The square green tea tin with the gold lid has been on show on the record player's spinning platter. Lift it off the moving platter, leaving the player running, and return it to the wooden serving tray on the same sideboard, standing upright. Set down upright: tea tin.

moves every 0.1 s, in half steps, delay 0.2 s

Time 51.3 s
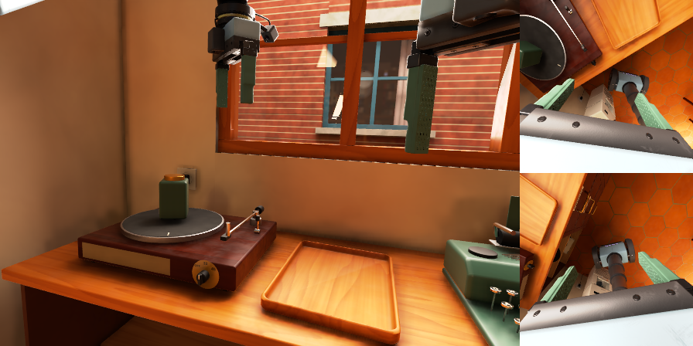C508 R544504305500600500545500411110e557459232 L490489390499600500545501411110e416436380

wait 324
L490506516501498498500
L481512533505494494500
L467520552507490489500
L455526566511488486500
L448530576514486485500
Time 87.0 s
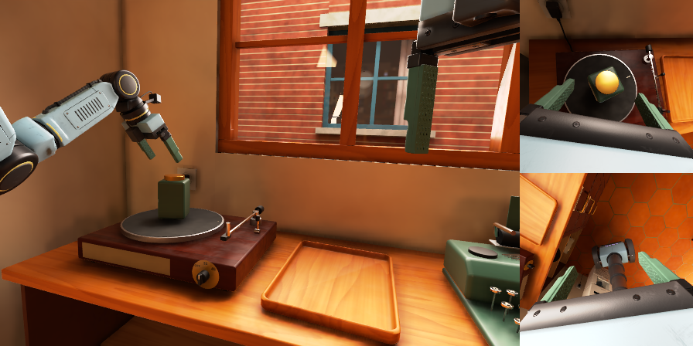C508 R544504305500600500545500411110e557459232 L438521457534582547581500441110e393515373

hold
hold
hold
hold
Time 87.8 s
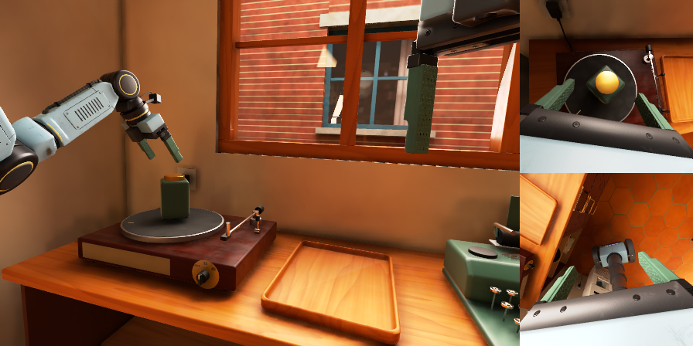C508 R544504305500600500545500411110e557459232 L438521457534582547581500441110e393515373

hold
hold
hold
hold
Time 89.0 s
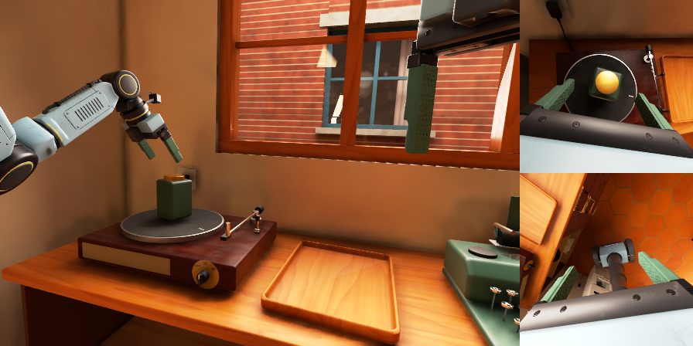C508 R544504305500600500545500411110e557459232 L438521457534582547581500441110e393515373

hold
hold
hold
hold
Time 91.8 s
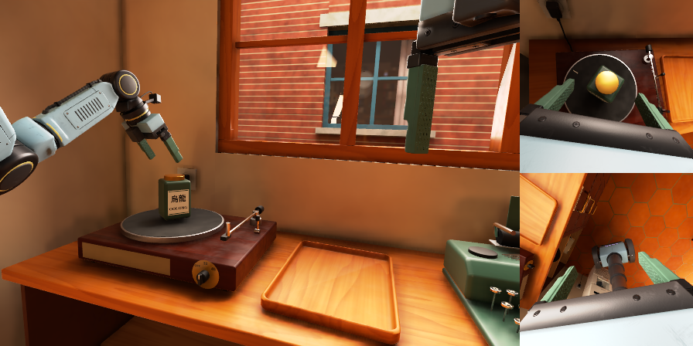C508 R544504305500600500545500411110e557459232 L438521457534582547581500441110e393515373

hold
hold
hold
hold
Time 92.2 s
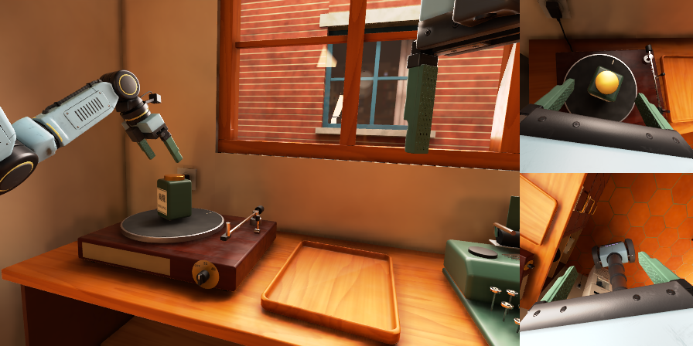C508 R544504305500600500545500411110e557459232 L438521457534582547581500441110e393515373

hold
hold
hold
hold
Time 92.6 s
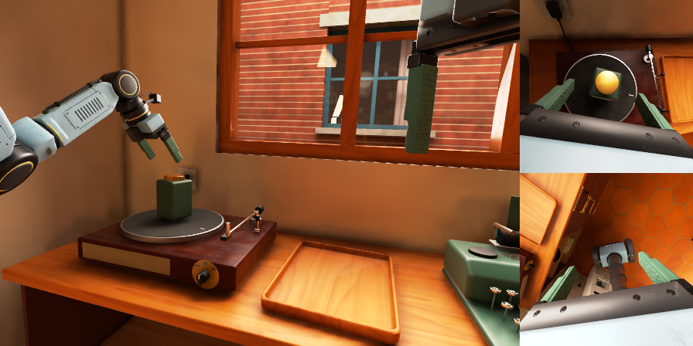C508 R544504305500600500545500411110e557459232 L438521457534582547581500441110e393515373

hold
hold
hold
hold
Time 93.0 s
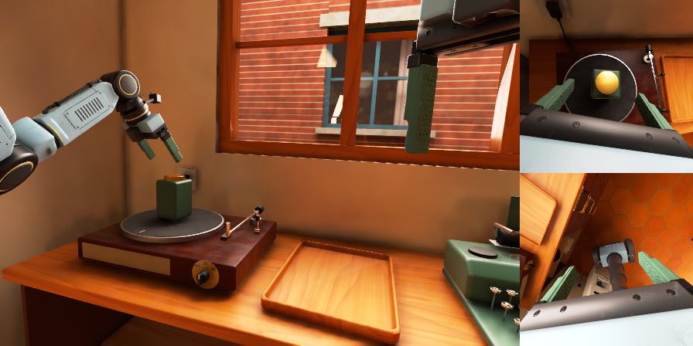C508 R544504305500600500545500411110e557459232 L438521457534582547581500441110e393515373

hold
hold
hold
hold
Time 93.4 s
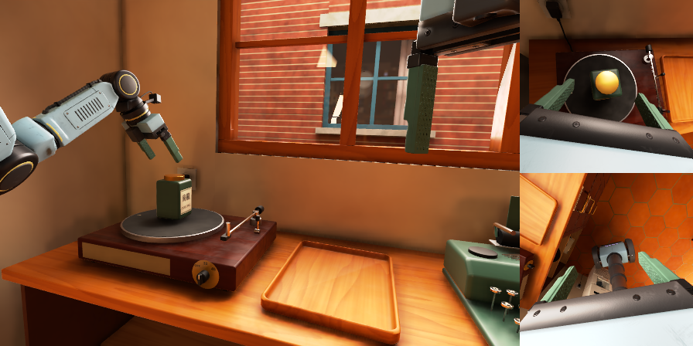C508 R544504305500600500545500411110e557459232 L438521457534582547581500441110e393515373

hold
hold
hold
hold
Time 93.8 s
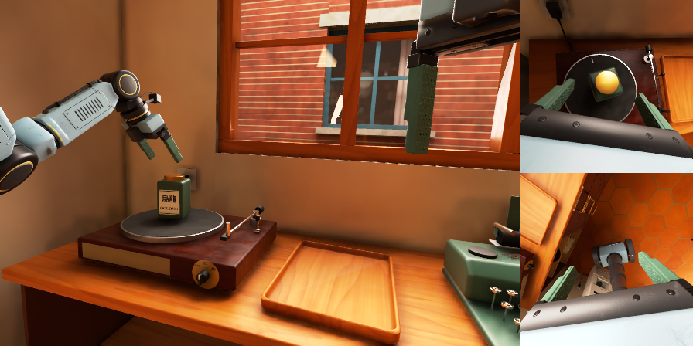C508 R544504305500600500545500411110e557459232 L438521457534582547581500441110e393515373

hold
hold
hold
hold
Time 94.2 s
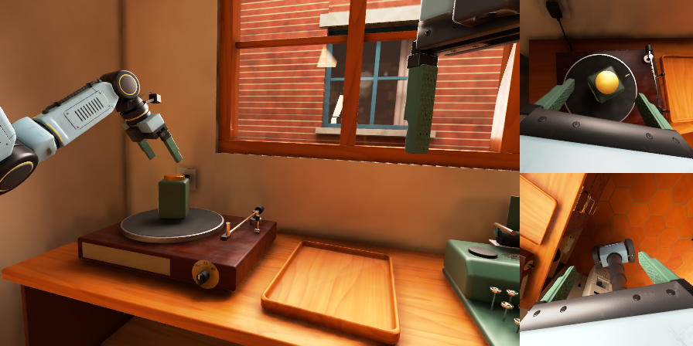C508 R544504305500600500545500411110e557459232 L438521457534582547581500441110e393515373

hold
hold
hold
hold
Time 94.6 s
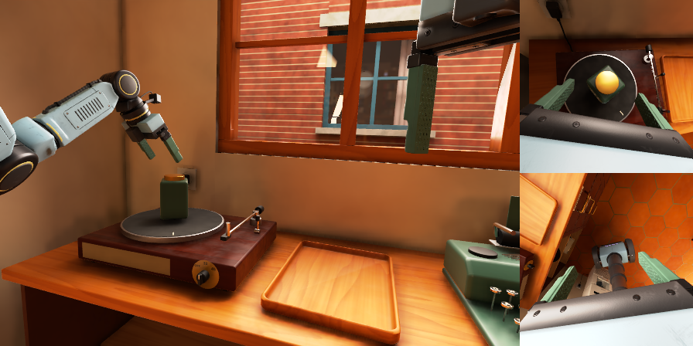C508 R544504305500600500545500411110e557459232 L438521457534582547581500441110e393515373

hold
hold
hold
hold
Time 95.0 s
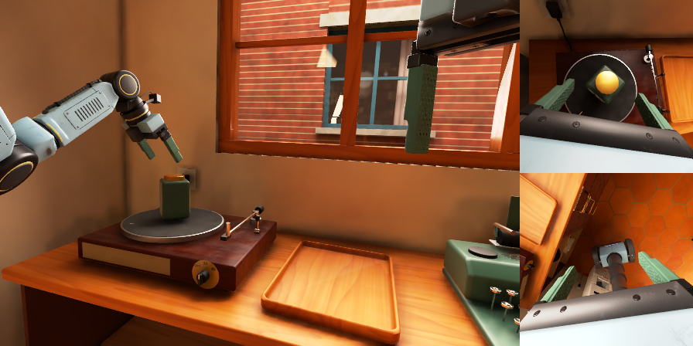C508 R544504305500600500545500411110e557459232 L438521457534582547581500441110e393515373

hold
hold
hold
hold
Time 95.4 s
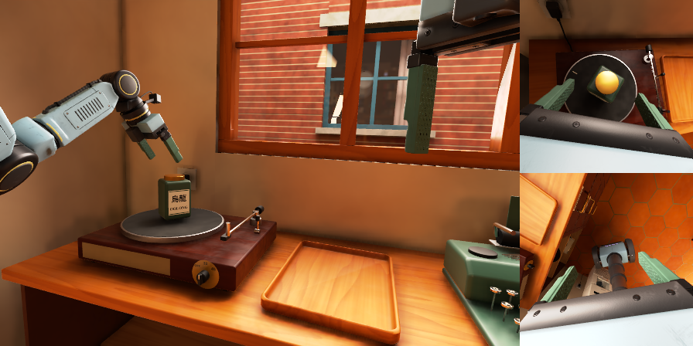C508 R544504305500600500545500411110e557459232 L438521457534582547581500441110e393515373

hold
hold
hold
hold
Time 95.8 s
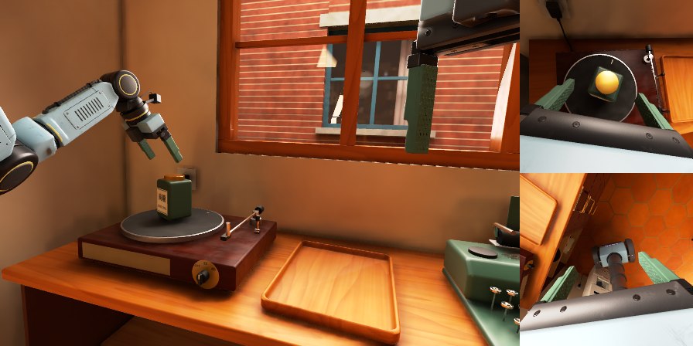C508 R544504305500600500545500411110e557459232 L438521457534582547581500441110e393515373

hold
hold
L507514508500500500495
L515530514500500500489
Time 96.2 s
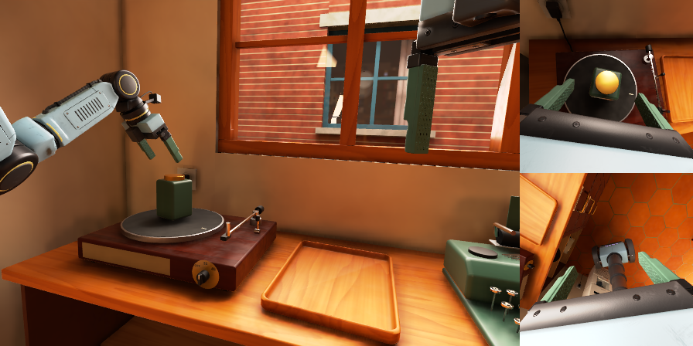C508 R544504305500600500545500411110e557459232 L438521457534582547581500441110e393515373

L518538520
L518538520502500499495
L518534518
L515532514500500500494
